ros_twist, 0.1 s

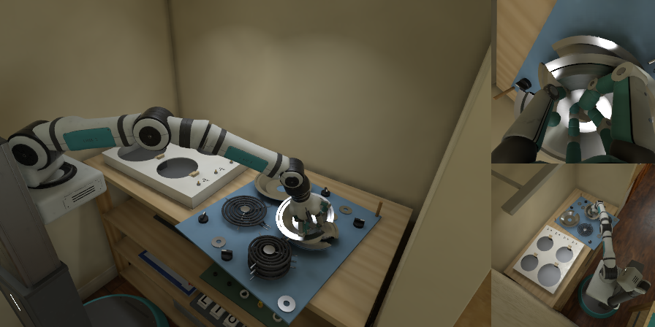R 494 -714 68, 30 -27 -91, 34 93 -16, 14, tips 0 -16 150, 25 -8 107, 5 13 148, -7 13 148, -26 -8 108. Base. Camera -280 -901 761, 74 44 -51, 52 -85 2

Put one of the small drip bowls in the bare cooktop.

twist: {linear: {x: -0.001, y: 0.214, z: 0.043}, angular: {x: 0.08, y: 0.22, z: 0.05}}
gripper: {position: 0.000}
thumb: {thumb_x: 0.000, thumb_y: 0.000, thumb_z: 0.000}
index: {index_x: 0.000, index_y: 0.000, index_z: 0.000}
middle: {middle_x: 0.000, middle_y: 0.000, middle_z: 0.000}
ring: {ring_x: -0.007, ring_y: -0.026, ring_z: -0.012}
little: {little_x: 0.000, little_y: 0.000, little_z: 0.000}
cmd_vel: {linear: {x: 0.000, y: 0.000}, angular: {z: 0.00}}
